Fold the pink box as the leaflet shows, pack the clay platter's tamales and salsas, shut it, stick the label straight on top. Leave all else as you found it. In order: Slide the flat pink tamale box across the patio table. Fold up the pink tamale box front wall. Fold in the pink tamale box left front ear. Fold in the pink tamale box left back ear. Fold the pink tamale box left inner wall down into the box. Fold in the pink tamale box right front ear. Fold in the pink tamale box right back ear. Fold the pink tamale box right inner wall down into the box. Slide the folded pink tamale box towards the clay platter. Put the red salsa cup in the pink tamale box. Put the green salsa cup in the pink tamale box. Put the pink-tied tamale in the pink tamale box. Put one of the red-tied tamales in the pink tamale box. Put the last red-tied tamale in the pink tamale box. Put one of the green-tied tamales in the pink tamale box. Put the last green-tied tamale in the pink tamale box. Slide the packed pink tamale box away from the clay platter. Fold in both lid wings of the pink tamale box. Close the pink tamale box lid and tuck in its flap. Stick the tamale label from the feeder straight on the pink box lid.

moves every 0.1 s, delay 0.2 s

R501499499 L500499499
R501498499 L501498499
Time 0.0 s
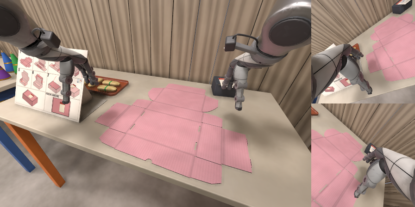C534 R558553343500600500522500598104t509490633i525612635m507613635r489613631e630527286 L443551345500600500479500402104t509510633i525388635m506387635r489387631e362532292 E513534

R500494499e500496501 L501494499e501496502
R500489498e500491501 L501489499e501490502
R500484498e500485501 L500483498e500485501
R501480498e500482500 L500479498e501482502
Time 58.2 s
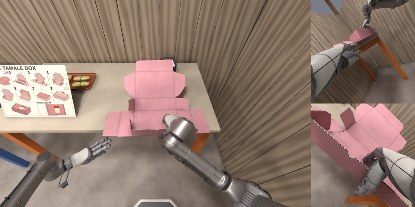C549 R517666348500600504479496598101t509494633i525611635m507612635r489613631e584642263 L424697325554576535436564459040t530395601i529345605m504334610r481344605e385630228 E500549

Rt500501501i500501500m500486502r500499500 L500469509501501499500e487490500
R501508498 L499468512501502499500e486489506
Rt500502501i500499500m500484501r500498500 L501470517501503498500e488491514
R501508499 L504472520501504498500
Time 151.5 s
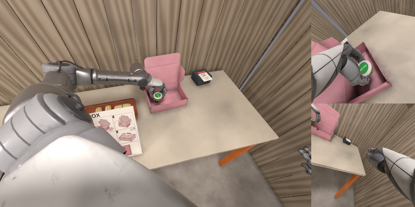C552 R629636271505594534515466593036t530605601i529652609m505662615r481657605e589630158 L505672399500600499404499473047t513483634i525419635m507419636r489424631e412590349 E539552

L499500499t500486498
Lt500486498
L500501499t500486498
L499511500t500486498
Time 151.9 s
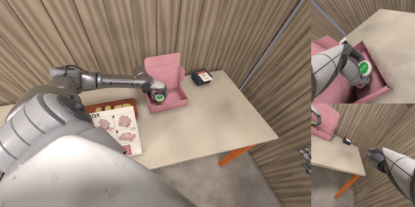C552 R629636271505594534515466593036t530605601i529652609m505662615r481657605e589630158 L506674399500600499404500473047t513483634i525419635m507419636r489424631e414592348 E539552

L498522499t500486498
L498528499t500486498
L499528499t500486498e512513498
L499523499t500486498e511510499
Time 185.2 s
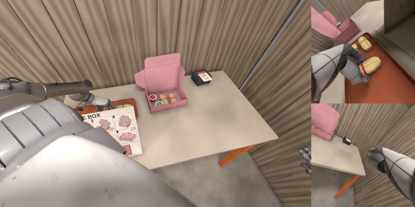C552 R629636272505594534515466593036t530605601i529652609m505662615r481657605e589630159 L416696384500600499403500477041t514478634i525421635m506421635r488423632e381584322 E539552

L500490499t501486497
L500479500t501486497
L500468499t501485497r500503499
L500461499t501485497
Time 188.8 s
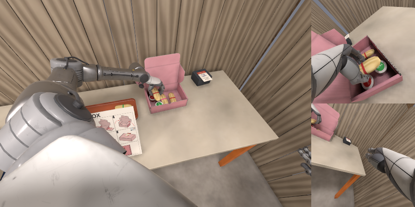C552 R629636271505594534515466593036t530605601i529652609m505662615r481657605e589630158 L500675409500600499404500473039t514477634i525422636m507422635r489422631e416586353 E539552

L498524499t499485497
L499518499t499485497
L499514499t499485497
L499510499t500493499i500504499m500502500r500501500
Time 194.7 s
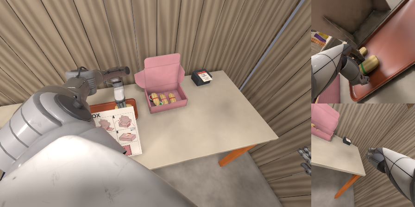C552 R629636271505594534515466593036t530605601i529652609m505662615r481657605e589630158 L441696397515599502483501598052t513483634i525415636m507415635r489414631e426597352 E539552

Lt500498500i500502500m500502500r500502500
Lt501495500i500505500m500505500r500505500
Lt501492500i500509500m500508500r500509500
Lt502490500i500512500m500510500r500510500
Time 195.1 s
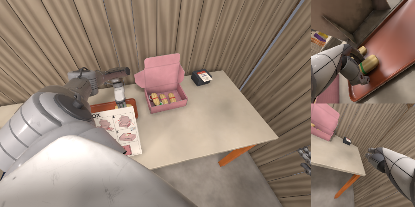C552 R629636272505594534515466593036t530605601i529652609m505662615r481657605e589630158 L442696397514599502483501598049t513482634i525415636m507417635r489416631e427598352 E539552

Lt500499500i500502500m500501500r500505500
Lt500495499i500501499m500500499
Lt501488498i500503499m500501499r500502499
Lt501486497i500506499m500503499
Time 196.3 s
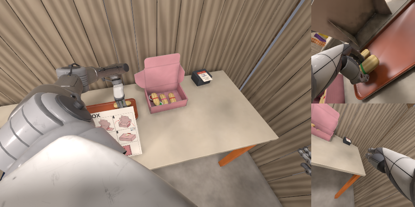C552 R629636271505594534515466593036t531605601i529652609m505662615r481657605e589630158 L442683397514599503483500598039t514477634i525421635m507422635r489423631e415588351 E539552

L500489499t501485497
Lt501485497
Lt501485497
Lt501485497
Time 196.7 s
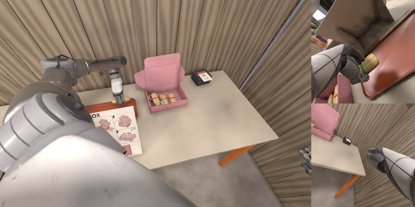C552 R629636272505594534515466593036t530605601i529652609m505662615r481657605e589630158 L441677397514599502483500598039t514477634i525421635m507421635r489423632e411583351 E539552

Lt501485497
L501498498t501485497
Lt501485497
Lt501485497
Lt501485497
Lt501485497
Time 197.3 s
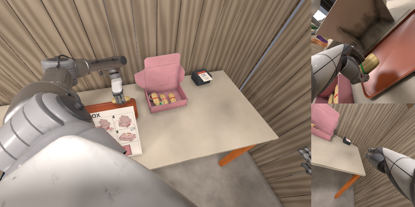C552 R629636271505594534515466593036t530605601i529652609m505662615r481657605e589630158 L442677397514599502483500598039t514477634i525421635m507421635r489423632e411583351 E539552

Lt501485497
L506495500500496500500t501485497
L517490504500488500500t501485497
L526485507500482500500t501485497
L528484508500480500500t501485497
L528485507500480500500t501485497
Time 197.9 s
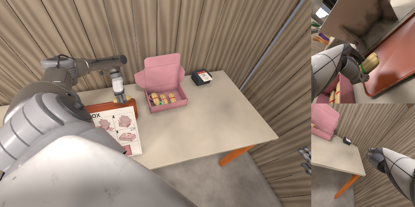C552 R629636271505594534515466593036t531605601i529652609m505662615r481657605e589630158 L448674399514599504469501595039t514477634i525421635m507421635r489423632e411583351 E539552

L529487506501480500500t501485497
L529489506501479499500t501485497
L530491506500479499500t501485497
L531492505500480499500t501485497r500503499e501497502
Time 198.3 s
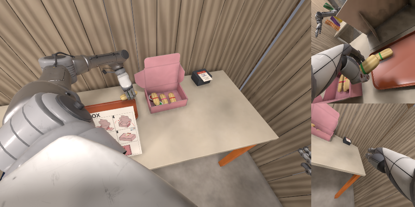C552 R629636271505594534515466593036t530605601i529652609m505662615r481657605e589630158 L458669402511599507446500584039t514477634i525421635m507421635r489423632e410581351 E539552

L532494505500480499500t501485497
L531495505501480500500t501485497
L532497504501479500500t501485497r500502500
L532497504501479499500t501485497
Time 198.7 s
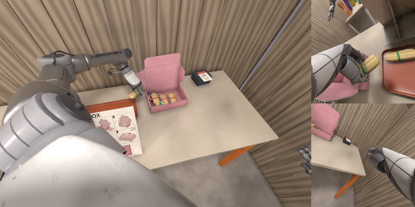C552 R629636271505594534515466593036t530605601i529652609m505662615r481657605e589630158 L471667405509599510424501565039t514477634i525421635m507422635r489423631e410580352 E539552

L532498504500480499500t501485497
L532498504500480499500t501485497
L533498504501480499500t501485497r500503499
L533498504501480500500t501485497e508499505
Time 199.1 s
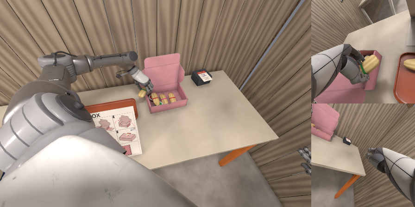C552 R629636271505594534515466593036t530605601i529652609m505662615r481657605e589630158 L484667408505599512408500540039t514477634i525421635m507421635r489423632e412581352 E539552

L533498504501480500500t501485497e510498506
L532498504501479500500t501485497
L532498504501479499500t501485497r500502500
L533499504501480499500t500485497
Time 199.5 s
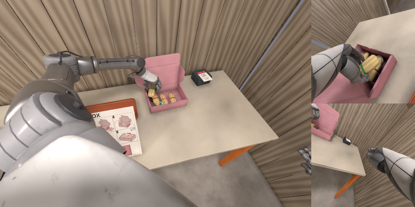C552 R629636271505594534515466593036t530605601i529652609m505662615r481657605e589630158 L498667411501599513400500508039t514477634i525421635m507422635r489423631e415581354 E539552

L534500504501480499500t500485497
L530507504502482500500t500485497
L523519503502486500500t500485497
L513523501501492500500t500485497
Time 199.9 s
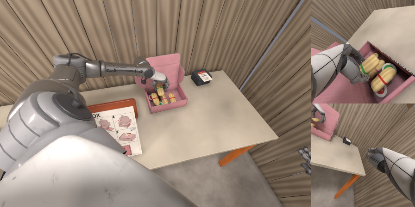C552 R629636271505594534515466593036t530605601i529652609m505662615r481657605e589630158 L510667413498599512402500483039t514477634i525421635m507422635r489423632e422587355 E539552

L505513500t500485497
Lt500485497
Lt500485497
L500499498t500485497
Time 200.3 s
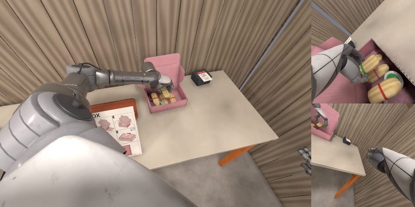C552 R628636271505594534515466593036t530605601i529652609m505662615r481657605e588630158 L515674414496599512404500473039t514477634i525421635m507422635r489423632e425593354 E539552

L500506499501499500500t500485497r501503499
L500520499t500485497
L499529499t500485497
L499528499t500485497
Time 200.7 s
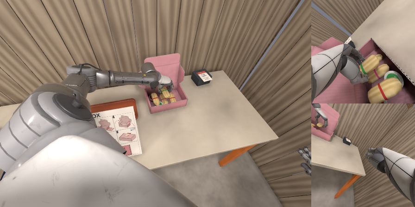C552 R629636271505594534515466593036t530605601i529652609m505662615r481657605e588630158 L515676414496599513404500472039t514477634i525421635m507422635r489423631e427596353 E539552

L499522499t500485497r500502499
L499517499t501485497
L499511499t500492499i499503500m500503500r500501500
L500504499t500501500i500501500m500501500r500500501
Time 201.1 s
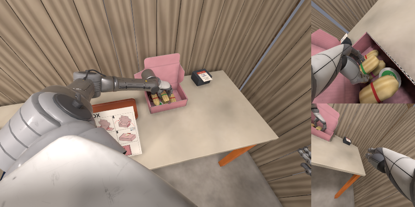C552 R629636271505594534515466593036t530605601i529652609m505662615r481657605e588630158 L515687414496599513404500472039t514477634i525421635m507422635r489423631e431601351 E539552

L500500499i500499500m500499500
Lr500499500
Lt500500499i500499500m500499500
Lt500501500i500499500m500498500r500498499
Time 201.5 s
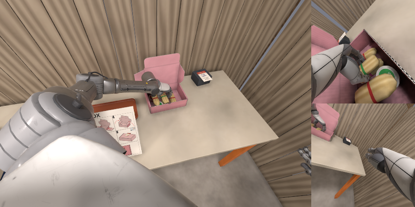C552 R629636271505594534515466593036t530605601i529652609m505662615r481657605e588630158 L515690414496599513404500472043t514479634i525420635m507421636r489423632e431602351 E539552

Lt500503500i500497500m500497500r500497500
hold
Li500499500r500497500
Lr500497500
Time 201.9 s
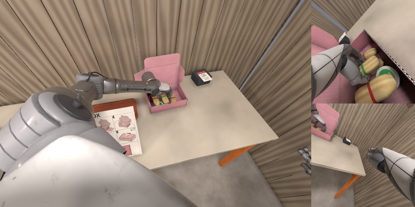C552 R629636271505594534515466593036t530605601i529652609m505662615r481657605e588630158 L515690414496599513404500472047t513481634i525418635m507418636r489420631e431602351 E539552

hold
Lr499499500
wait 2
L500488499
L499475499
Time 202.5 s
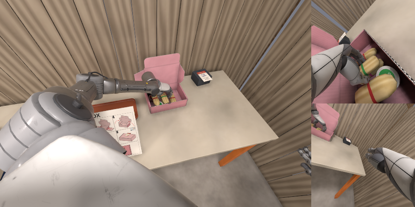C552 R629636271505594534515466593036t531605601i529652609m505662615r481657605e588630158 L515690414496599513404500472048t513482634i525417635m507417636r488417631e431602351 E539552

L499460499
L497453497499502500500i500499500r500499500
L488456494499507500500
L476467490498513501500m499499499
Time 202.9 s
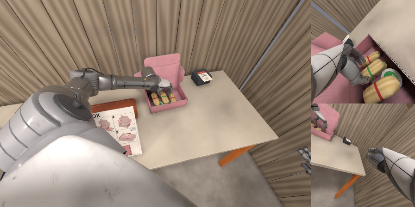C552 R629636271505594534515466593036t530605601i529652609m505662615r481657605e588630158 L514676414496599514404500473048t513482634i525417635m507417636r488417631e425595353 E539552

L468482487498517501500
L465493486497519501500m500499500
L465499485497520501500
L466499485497520501500t500501500i500499500r500499500
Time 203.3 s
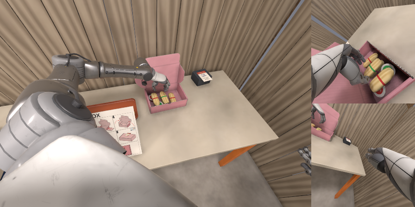C552 R629636271505594534515466593036t530605601i529652609m505662615r481657605e589630158 L503667409498599513400499494049t513482634i525417635m506416635r488416631e416581355 E539552

L465499485497519501500
L465499485497519501500m500499500
L466500485497519501500
L466500486498519501500t500501500i500499500r500499500
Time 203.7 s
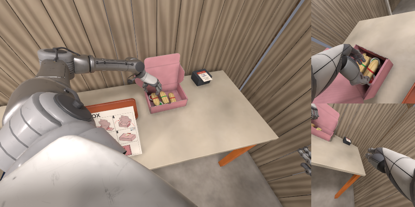C552 R629636271505594534515466593036t530605601i529652609m505662615r481657605e589630158 L489667403500599510402498522051t513483634i525416635m507416635r488415631e409576353 E539552

L465500485497520501500
L465500485497520502500
L466501485497519502500
L467503485498519501500
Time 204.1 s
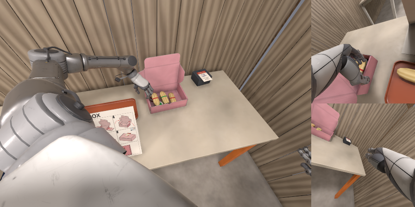C552 R629636271505594534515466593036t530605601i529652609m505662615r481657605e589630158 L475667398501600508412497548052t513483634i525415635m507415635r488414631e405575350 E539552

L467505484498519501500e497498499
L467506484498519502500t500501500m500499500
L468507484497519502500
L469509483497519501500
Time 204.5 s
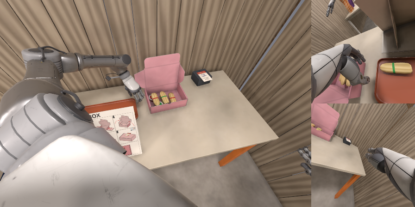C552 R629636271505594534515466593036t530605601i529652609m505662615r481657605e589630158 L460669391501600505431498572053t513484634i525415635m507415635r488414631e403573349 E539552

L469511482498520501500
L470513482498520502500
L470514482498519502500
L473513483498518501500
